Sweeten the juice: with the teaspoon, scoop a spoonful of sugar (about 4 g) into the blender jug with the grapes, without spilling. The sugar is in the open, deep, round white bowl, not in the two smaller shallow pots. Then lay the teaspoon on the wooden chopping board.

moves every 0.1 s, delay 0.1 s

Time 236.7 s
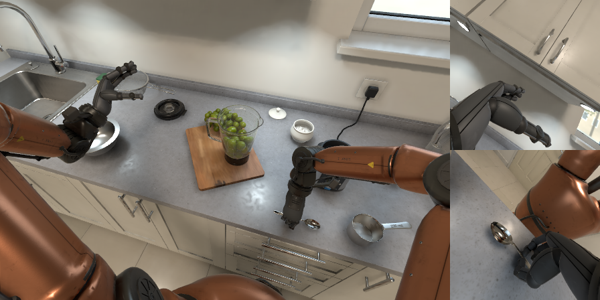C549 R551664324506599514462516409000t514529590i516544591m505537555r492534549e590569292 L444576375594487532535534413080t513510603i518411604m503411605r489410602e423537290

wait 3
Ri500497499r500501499
hold
hold
Rt501508497i501494497r500501501
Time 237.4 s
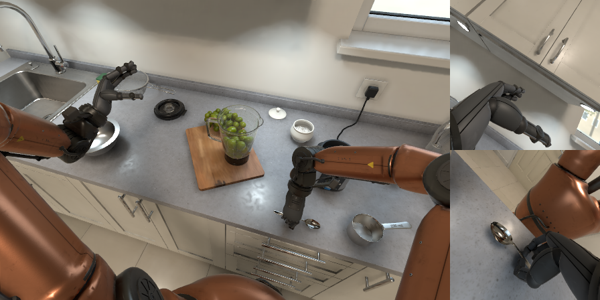C549 R551664324506599514462516409000t515529590i516544591m505538553r492536547e590569292 L444576375594487532535534413080t513510603i518411604m503411605r489410602e423537290

Rt502511495i502491495
hold
Rt501511494i502490494
R500500500r500500499
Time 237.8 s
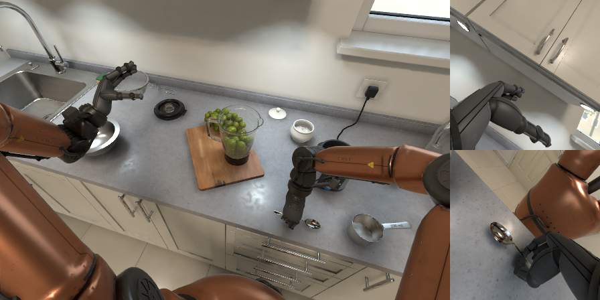C549 R551664324506599514462516409000t515530590i516544591m505538553r492536548e590569292 L444576375594487532535534413080t513510603i518411604m503411605r489410602e423537290

Rt501510495i502492495
hold
hold
Rt501510495i502491495
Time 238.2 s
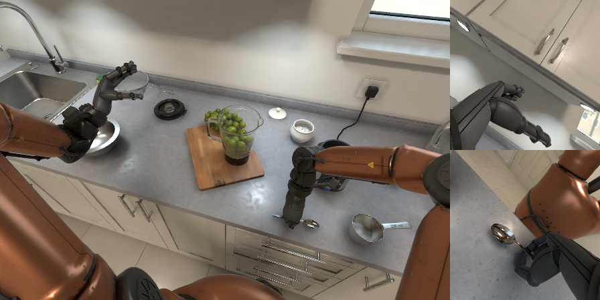C549 R551664324506599514462516409000t515533589i516541590m505538553r492536547e590569292 L444576375594487532535534413080t513510603i518411604m503411605r489410602e423537290

hold
Rt501506497i501496497m500500501r500499501
R500499500t499492503i498512502m500500502r500499504
R501498501t498479503i497526503m500498506r500498508
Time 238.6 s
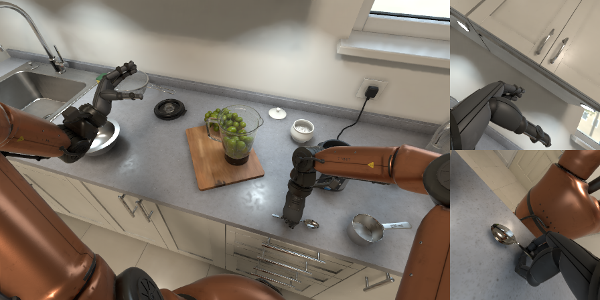C549 R551664324506599514462516409000t515533590i516541591m505538553r492536547e590569292 L444576375594487532535534413080t513510603i518411604m503411605r489410602e423537290

R501497501t498475503i496528503m500500506
R500498501i497526501m500500505r500499505
R500499501t499489499i498519499m500500505
R500499501t499496499i498515499
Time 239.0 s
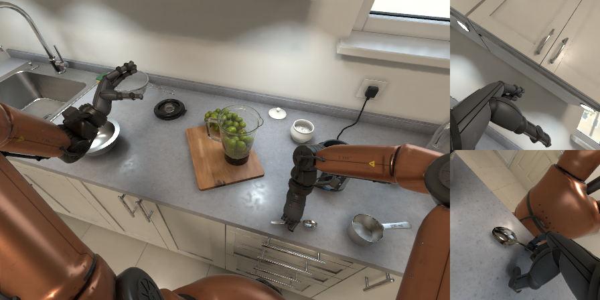C549 R552663324506599514462516409027t513511593i513565593m505537559r492534555e590569292 L444576375594487532535534413080t513510603i518411604m503411605r489410602e423537290

R501499501t500499500
R501498502
R501497502i500501501
R501497502i501495502
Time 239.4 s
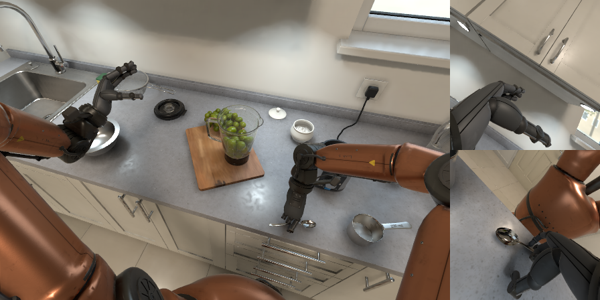C549 R552662325506599514462515409037t513508593i512579592m505536562r492534555e589568292 L444576375594487532535534413080t513510603i518411604m503411605r489410602e423537290

R501497501i501492502
R500497501i501493501
R500497501
hold
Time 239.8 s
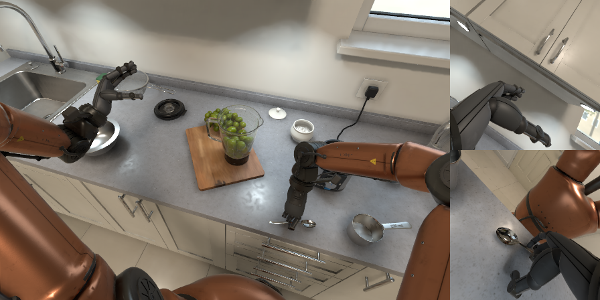C549 R552661326506599514462516409034t513508593i513573594m505536563r492534555e589568292 L444576375594487532535534413080t513510603i518411604m503411605r489410602e423537290

R501498501
hold
hold
hold
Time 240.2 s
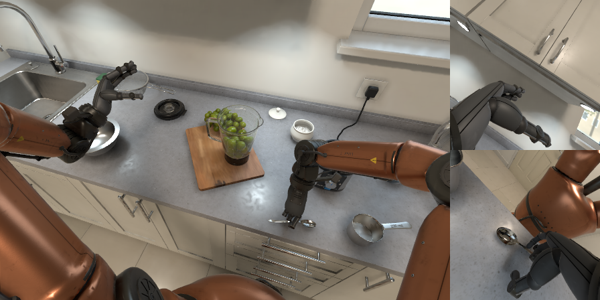C549 R552660326506599515462516409033t513508593i513572593m505536563r492534555e589568292 L444576375594487532535534413080t513510603i518411604m503411605r489410602e423537290

R498500498500499500500t501507498i501492498
R497500497499497500500t501512498i501488498
R495499496499494500500t501511498
R494499496498493501500t501511499i501492500
R493500495498493501500t500502499i501497499m500500499
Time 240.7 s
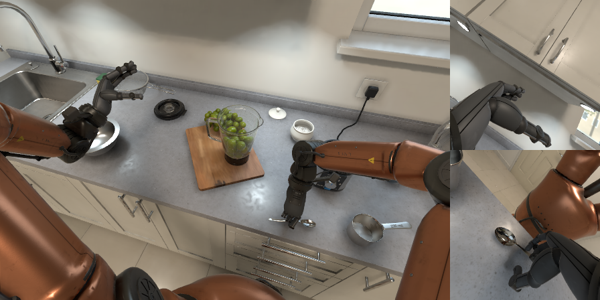C549 R551660325505599514466515407019t514517591i514562592m505536563r492534555e588568292 L444576375594487532535534413080t513510603i518411604m503411605r489410602e423537290

R493500495498493500500t500497500i501496500m499500500
R493499494498492500500t500501500i500497499m499500500
R493499495498492501500t500504498i501490497m500500498r500500499
R493500495498493501500t500501500i500498500m501500500r499500500
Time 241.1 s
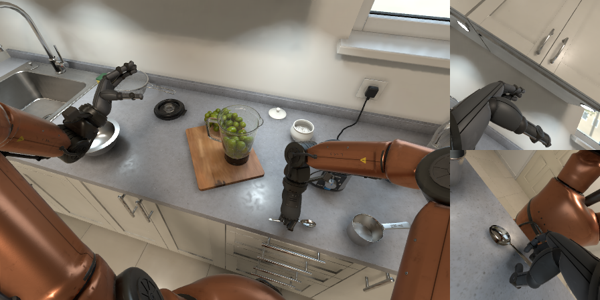C549 R548660323503599511477512403015t514519591i515557591m505536562r492534555e586568294 L444576375594487532535534413080t513510603i518411604m503411605r489410602e423537290

R494500495498493500500t500502499i500497500
R496502496499495500500t501509497i501494498m500500499r500500498
R497504498500497500500t500502500i500499500m500500501r501500500
R498505499t500500501i499503501
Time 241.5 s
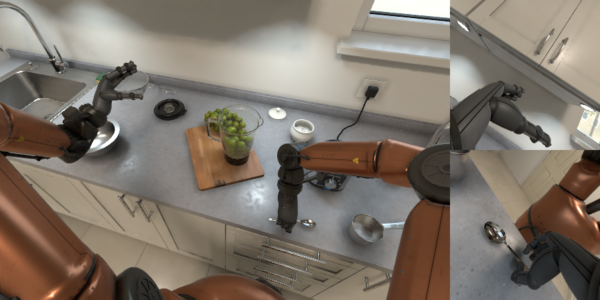C549 R546660321501600509486509401007t514524590i515552590m506536562r491534555e585569295 L444576375594487532535534413080t513510603i518411604m503411605r489410602e423537290

R499504499i499506502r500500502
Rt500498501
hold
hold
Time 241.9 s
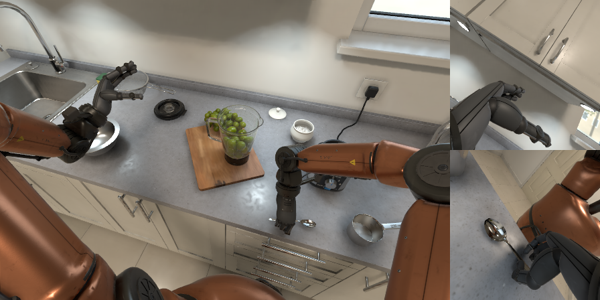C549 R545662321501600509487509401008t514524590i515554591m506536562r492534556e584570296 L444576375594487532535534413080t513510603i518411604m503411605r489410602e423537290

R500500500
R500502500
R500503500
R500504500
R501504500
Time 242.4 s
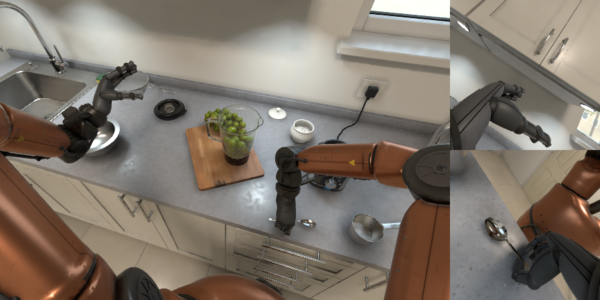C549 R545663321501600509487509401009t514524590i515555591m506536562r492534556e584570296 L444576375594487532535534413080t513510603i518411604m503411605r489410602e423537290

R501504500
R500500500
R500499500
Ri500500501
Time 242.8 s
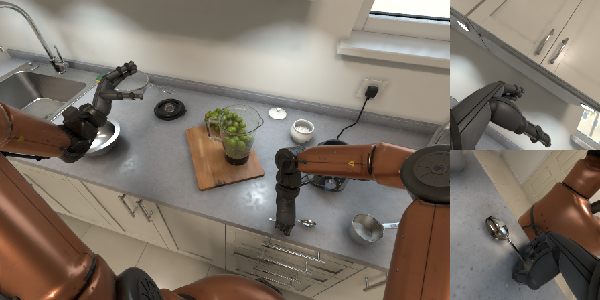C549 R545664321501600509487509401009t514524590i515555591m506536562r492534556e584571297 L444576375594487532535534413080t513510603i518411604m503411605r489410602e423537290

hold
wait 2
Rt500503500i500497500
Rt500505500i500495500
hold
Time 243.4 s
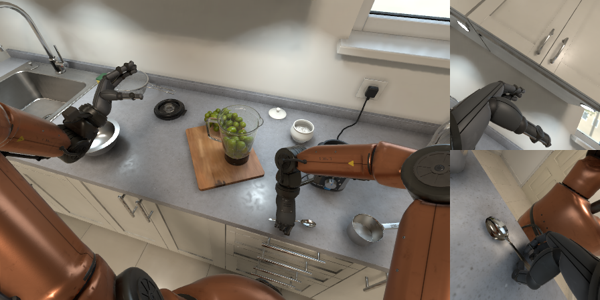C549 R545663321501600509487509401007t514525590i515554592m506536562r492534556e584571296 L444576375594487532535534413080t513510603i518411604m503411605r489410602e423537290

Ri500495500
Ri500495500
Rt500501500i500495500
Rt500496500i500495500
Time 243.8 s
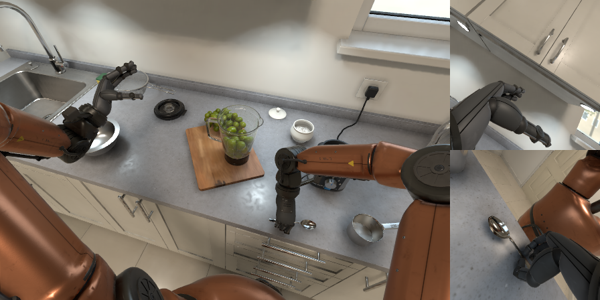C549 R545664321501600509487509401000t514529590i515548592m506536562r492534556e584571296 L444576375594487532535534413080t513510603i518411604m503411605r489410602e423537290

Rt500499500i500499500
Rt501503498i501498498m500500499r500500499
Rt501506498i501497497m500500497r500500497
R500501499t501507497i501495497
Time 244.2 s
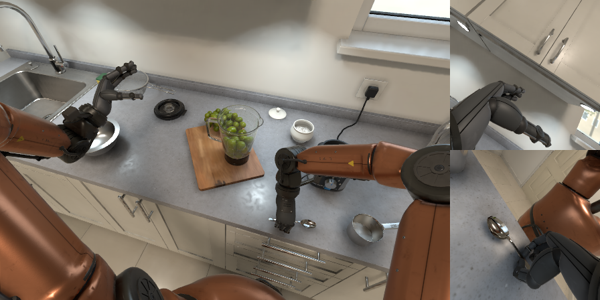C549 R545664321501600509487509401001t514527590i516545592m506536562r492534556e584571296 L444576375594487532535534413080t513510603i518411604m503411605r489410602e423537290

Rt500505498m500500497
R501501500m500500497r500500498
Rr500500498
Rm500500497r500500498
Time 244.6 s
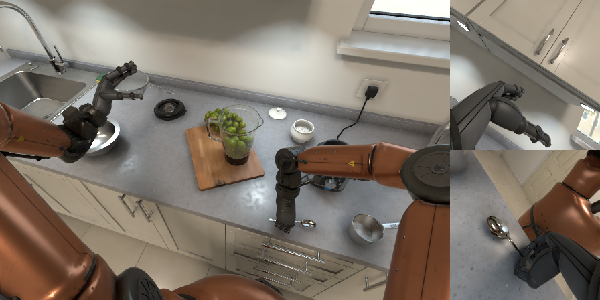C549 R545664321501600509487509401000t514530589i516545591m506536558r492534552e584571296 L444576375594487532535534413080t513510603i518411604m503411605r489410602e423537290

Rr500500498
hold
Rm500500497r500500498
hold
hold
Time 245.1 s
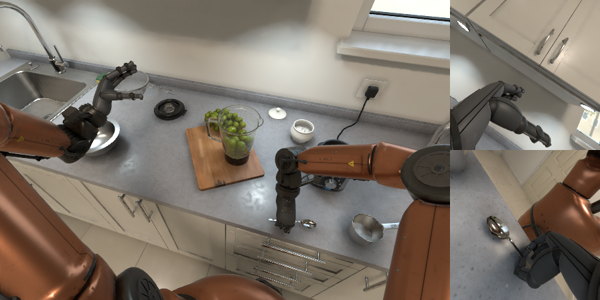C549 R545664321501600509487509401000t514530589i516545591m506536555r492534550e584571296 L444576375594487532535534413080t513510603i518411604m503411605r489410602e423537290

Rt501504499m500501499r500501498
hold
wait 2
R500500500r500501499
R500499500499499500500
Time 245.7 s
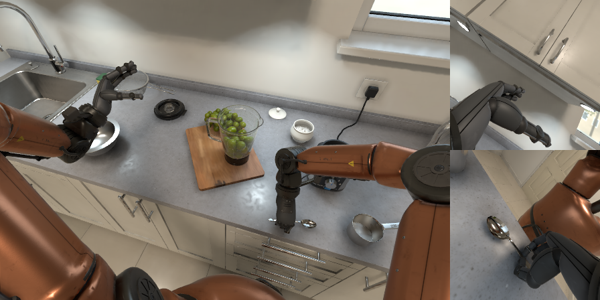C549 R545664321501600509487509401000t514530590i516545591m506537553r492535547e584571296 L444576375594487532535534413080t513510603i518411604m503411605r489410602e423537290

R501497499499497500500
R501497499500495500500
R502497499501491500500i500497499r500500501
R503498498500487500500m500500501r500500502
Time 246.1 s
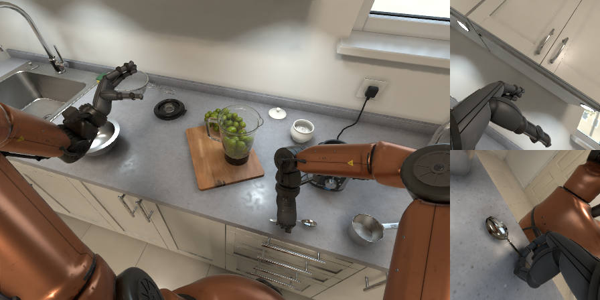C549 R545663320501600508491508401000t515530590i516544590m506537553r492536547e584571296 L444576375594487532535534413080t513510603i518411604m503411605r489410602e423537290

R504499498500484500500
R505500498500483500500m500500502
R505499498500483500500
R504499497500483500500
